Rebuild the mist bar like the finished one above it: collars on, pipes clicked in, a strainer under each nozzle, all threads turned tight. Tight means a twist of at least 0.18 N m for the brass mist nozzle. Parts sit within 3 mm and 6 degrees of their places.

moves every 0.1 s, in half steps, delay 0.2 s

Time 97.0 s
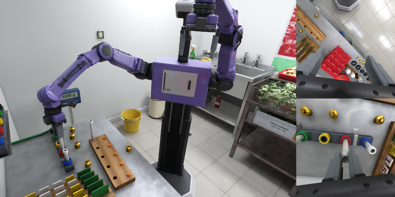C526 R397636418500600500581500441018e440548482 L541531405500600500596500472094e591517459

R502494500500500500524
hold
hold
hold
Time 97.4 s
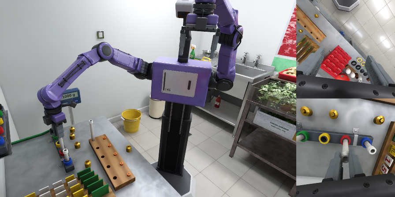C526 R397636418500600499581500441033e440548482 L541531405500600500596500472094e591517459

R502500504
R516496518
R535492537
R557484559
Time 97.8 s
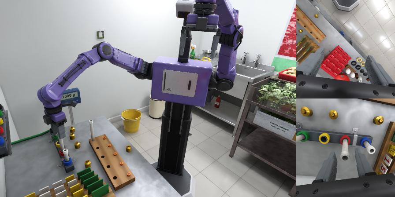C526 R397635418500600500581500441042e440548483 L542531405500600500596500472094e591517459

R572480575e517428568
R580478582e523426574
R582478584e530432575
R580480584
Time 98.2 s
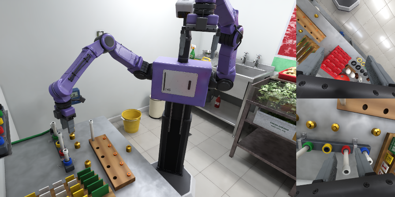C526 R407633428500600499581500441042e442538490 L542531405500600500596500472094e591517459

R578480580
R569484573
R557486561
R535492539
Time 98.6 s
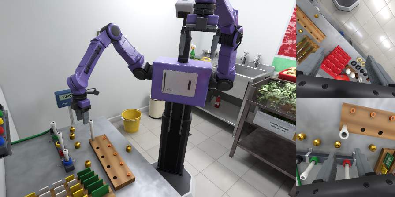C526 R420629442499600499581500441042e448526503 L541531405500600500596500472094e591517459

R516496518
hold
hold
hold
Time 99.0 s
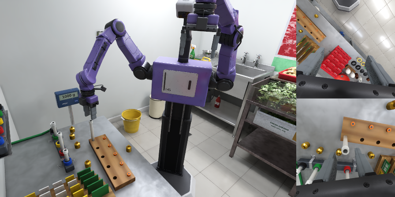C526 R426628448500600499581500441042e453522510 L542531405500600500596500472094e591517459

R500520500
R500540500
R500554498
R498550498
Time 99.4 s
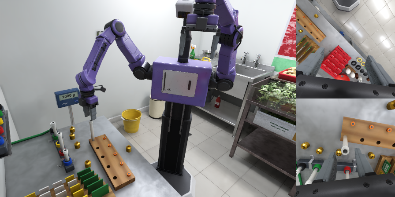C526 R426629448500600500581500441042e452522509 L542531405500600500596500472094e591517459

R498532498
hold
hold
hold
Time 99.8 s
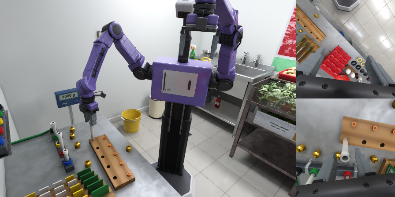C526 R426637448500600500581500441042e450525505 L541531404500600500596500472094e591517459

hold
R500500500500500500460
R500500498500500500460
R500500500500500500466e494502502
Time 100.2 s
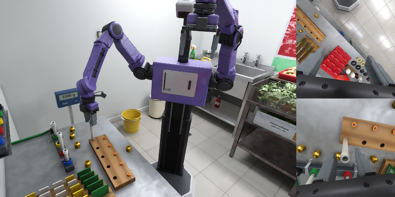C526 R426637448500600500581500441042e450525505 L542531405500600500596500472094e591517459

Re494502502
R500496500
R500470500
R500438498
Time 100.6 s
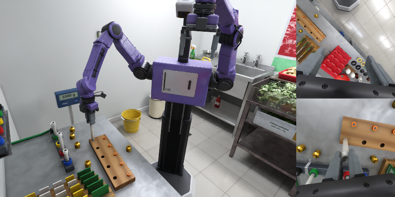C526 R426637448500600500581500441018e449525505 L542531405500600500596500472094e591517459

R494406498
R482392494
R450410481
R415442468
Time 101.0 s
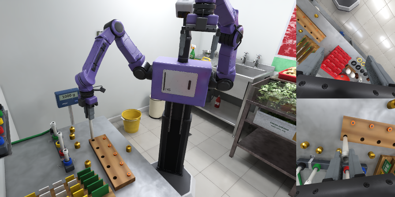C526 R425626447500600499581500441018e452522509 L541531404500600500596500472094e591517459

R387476456
R375494452
R375500450
R379500454
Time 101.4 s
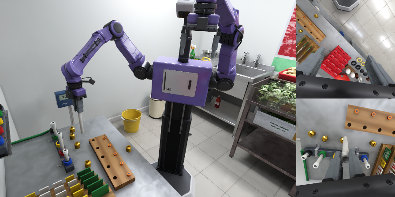C526 R411616442501600500581500441018e450523509 L542531405500600500596500472094e591517459

R393498460
R411498468
R444500477
hold
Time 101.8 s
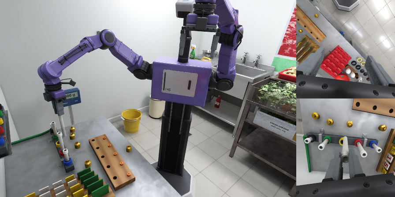C526 R391616434501600500581499441018e441534498 L541531405500600500596500472094e591517459

hold
hold
hold
hold
